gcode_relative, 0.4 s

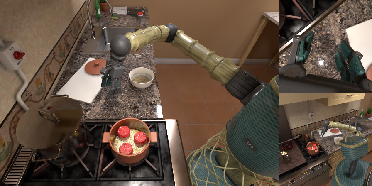R 681 -491 1080, 32 -1 -95, 20 -98 8, 61. Base. Camera 784 81 1638, -29 -62 -72, -91 41 1

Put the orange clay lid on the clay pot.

G91 G1 X-5.6 Y-93.9 Z-7.3 A0.6 B-4.3 C-12.1 S61.4
